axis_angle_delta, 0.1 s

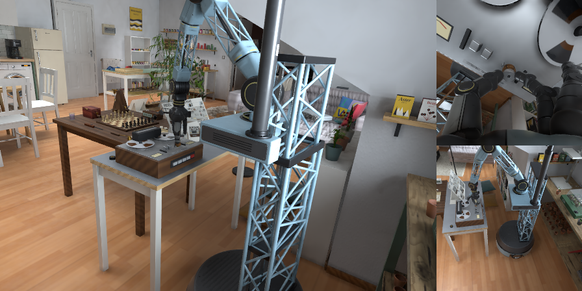R 561 -31 148, 0 -1 -100, 65 -76 1, 21, tips 0 -23 176, 30 109 169, 0 21 178, -30 110 168. Base. Camera -507 1002 630, 57 -75 -33, -78 -63 8

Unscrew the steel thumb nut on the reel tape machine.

position: 0.0 0.0 0.1; rotation: 0.01 0.01 1.00 26.7; gripper: 0.6; thumb: 0.0 1.3 -0.5; index: 0.0 -0.8 0.5; middle: 0.0 -2.0 -0.8; ring: 0.0 -0.8 0.5
base: 0.0 0.0 0.0
